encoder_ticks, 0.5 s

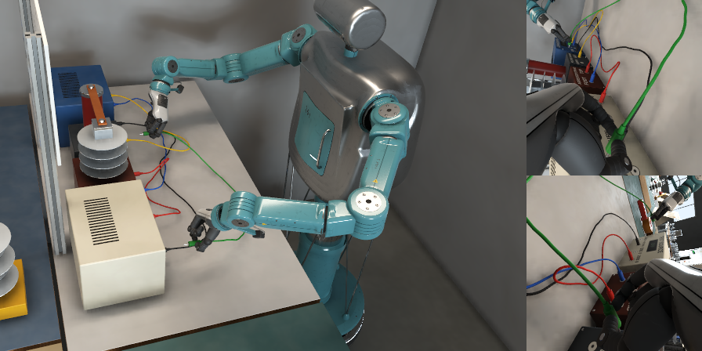R joints 45 41 -26 88 77 -70 -80, 576 -256 116, 48 -1 -88, 2 100 0, 2, tips 18 34 106, 19 57 108, 6 45 63. L joints 76 53 -78 85 102 -47 -81, 586 249 116, 48 4 -88, 2 100 5, 2, tips 18 -34 107, 19 -57 108, 6 -45 65. Torso joints 305. Base. Camera 948 1226 1158, -38 -70 -61, -91 39 13
2555,2510,1748,3049,2927,1251,1136,2,18,34,106,19,57,108,6,45,63,2911,2652,1165,3017,3204,1517,1130,2,18,-34,107,19,-57,108,6,-45,65,305,0,0,2048

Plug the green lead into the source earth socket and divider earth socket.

2615,2460,1729,2926,2923,1250,1072,0,18,40,103,20,50,104,6,45,63,2911,2577,1185,2887,3230,1489,1060,0,18,-36,105,19,-52,105,6,-45,64,305,0,0,2048
